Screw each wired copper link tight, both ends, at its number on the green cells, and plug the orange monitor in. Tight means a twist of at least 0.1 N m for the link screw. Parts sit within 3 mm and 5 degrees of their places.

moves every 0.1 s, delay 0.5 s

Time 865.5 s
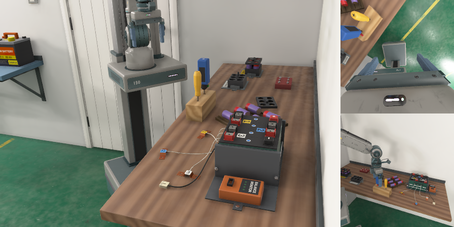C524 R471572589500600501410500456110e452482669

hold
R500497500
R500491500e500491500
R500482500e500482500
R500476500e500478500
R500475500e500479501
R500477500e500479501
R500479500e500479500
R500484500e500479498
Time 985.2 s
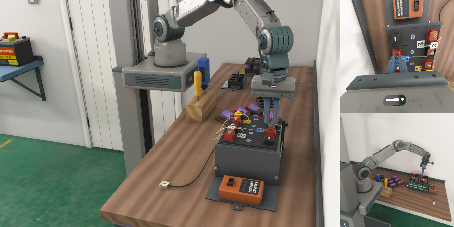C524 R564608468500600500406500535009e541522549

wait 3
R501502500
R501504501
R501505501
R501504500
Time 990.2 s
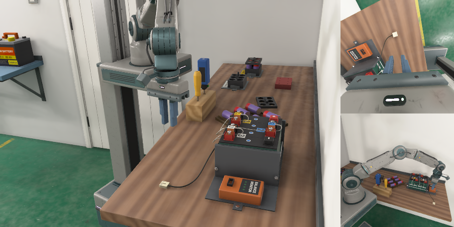C524 R476604467500600500423500564020e480520551

R503500500 B479501474
B490501488
R504501498
hold
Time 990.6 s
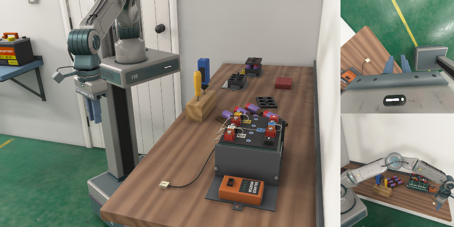C524 R432604478500600500436500577020e454520559

R500500500
hold
hold
hold
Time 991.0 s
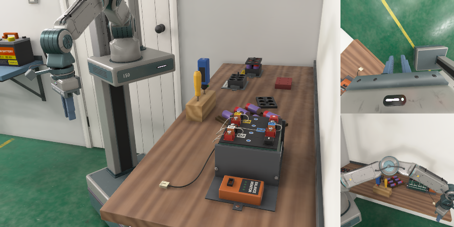C524 R415604484500600500441500581020e439520566

R502499502500500500540 B500500500
R504498504
R509496509
R515496515
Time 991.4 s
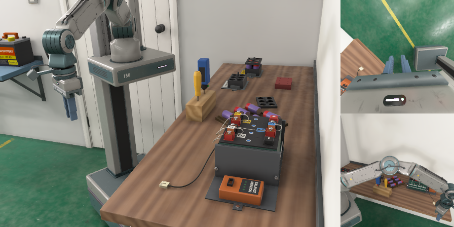C524 R416604484500600500441500580020e440520565

R522495522500499500500
R528495528500498500500
R533494533500497500500
R537493536500495500500
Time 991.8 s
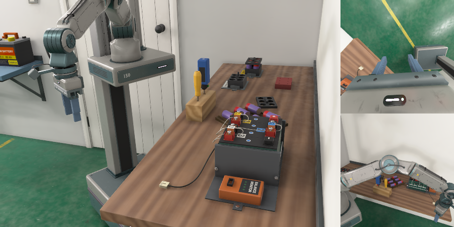C524 R418603485500600500441500580060e441519566

R539492538501494500500
R539493538501494500500
R538493538501494500500
R538493538500494500500
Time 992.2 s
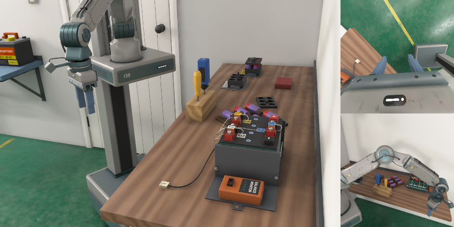C524 R428601495500600499439500579060e448508572

R539493538500494500500
R539493538501494499500
R538493538501494499500
R538493538501494500500
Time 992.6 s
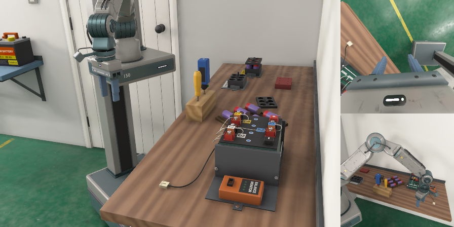C524 R444598512499600499432500574060e457495585

R539493538500493500500
R539493538500493500500
R539493538500494500500
R538493538501494500500
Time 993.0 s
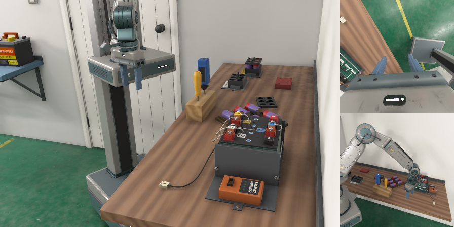C524 R463595530500600500425500566060e463484602

R538493538501494500500
R538493537500494500500
R539493538500494499500
R539493538501494499500
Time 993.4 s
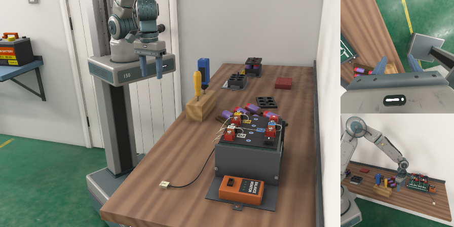C524 R480592547500600499419500559060e466477615

R539493537501494500500
R539493537500494500500
R539493538500494500500
R537493538501494500500
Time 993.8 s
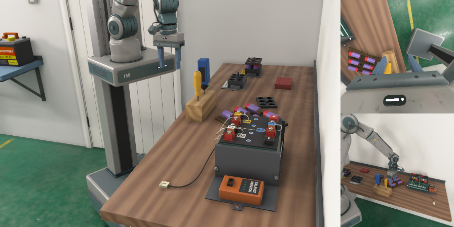C524 R496589564500600499414500551060e467474625

R534495534501496500500
R530498528500498499500
R523503522
R516506516500499500500
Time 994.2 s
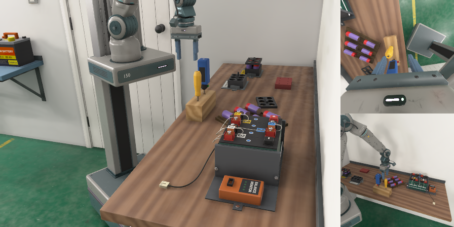C524 R513586580500600499410500543060e468472633

R509508509
R503508503
hold
hold
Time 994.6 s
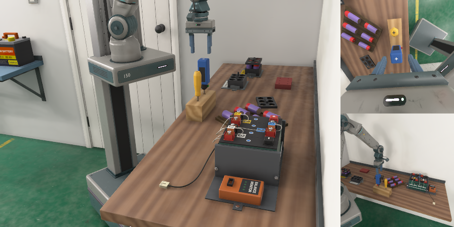C524 R525584592500600500408500539060e470472637

hold
hold
hold
R498504499
